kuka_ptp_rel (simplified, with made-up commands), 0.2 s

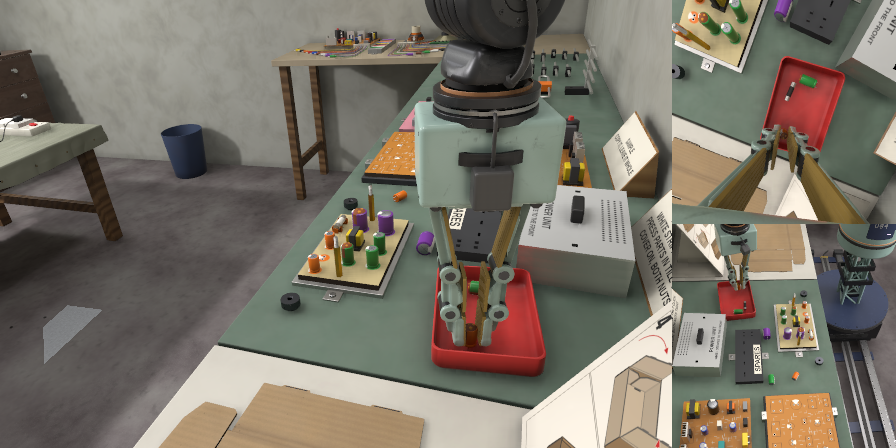R joints 57 49 106 0 24 -71, 436 -637 48, 0 0 -100, 24 -97 0, 14. Torso joints 160. Camera -7 -659 417, 82 32 -48, 32 -94 -9

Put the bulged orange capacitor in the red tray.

PTP_REL {A1 0.03, A2 0.23, A3 0.03, A4 0.00, A5 -0.26, A6 -0.03}
GRIP(6.6)
